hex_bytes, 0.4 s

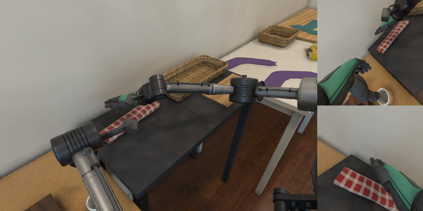R -142 522 588, -24 97 -6, -74 -14 66, 30, tips 55 104 75, 27 144 97, 4 154 102, -18 145 97, -40 122 86. L -180 448 327, 0 100 1, 52 1 -85, 72, tips 15 -3 125, 21 -91 125, 4 -90 125, -12 -91 122, -28 -92 108. Base. Camera 1396, -1 61 79, 100 2 0

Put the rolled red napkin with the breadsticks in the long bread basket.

6DE82469C9615E289AB0480080080080080080080080080080080080080080A7EE800800800800800800404800800800800800800800800800800800800800800800800800800
